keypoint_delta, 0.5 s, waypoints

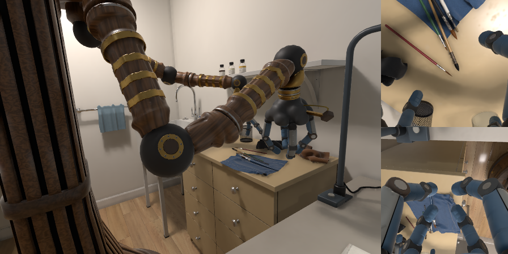R 309 210 614, 11 97 23, -96 5 28, 40, tips 0 -30 179, 30 0 179, 0 30 178, -30 0 179. L 254 256 1029, 0 100 0, -75 0 -66, 138, tips 0 83 179, 145 0 158, 0 -74 179, -146 0 157. Base. Camera 494, -1 18 98, 100 7 0

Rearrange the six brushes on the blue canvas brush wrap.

R500500500496500501504500499t500499500i500500500m500500500r500500500 L508503500530501524473500479t500483500i500500500m500523500r500500500 B500500500
